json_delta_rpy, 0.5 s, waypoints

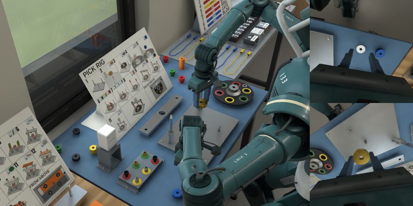R 398 10 938, 0 0 -100, 27 96 0, 46. L 306 276 855, 0 0 -100, 1 100 0, 47. Base. Camera -27 979 1780, 43 -65 -63, -84 -54 -1

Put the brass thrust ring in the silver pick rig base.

{"right": {"position": {"x": -16.2, "y": 27.8, "z": -34.4}, "rotation": {"roll": 0.2, "pitch": -0.1, "yaw": 0.0}, "grip": 0.31}, "left": {"position": {"x": -0.1, "y": 0.2, "z": 0.0}}, "base": {"forward": -0.2, "left": -0.1, "turn_left": 0.0}}
